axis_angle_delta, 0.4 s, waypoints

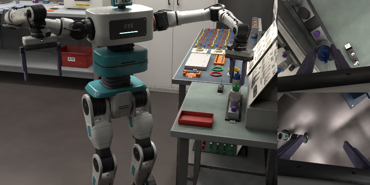R 342 -487 246, 0 0 -100, 0 -100 0, 128. L 482 435 106, 1 0 -100, -90 -44 -1, 46. Base. Camera 1883 -815 771, -83 42 -37, 45 89 -1

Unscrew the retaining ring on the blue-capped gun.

right position: 0.0 0.0 0.0
left position: -0.1 -0.1 0.0; rotation: -0.01 0.01 1.00 11.0; gripper: 3.6
base: 0.0 0.0 0.0
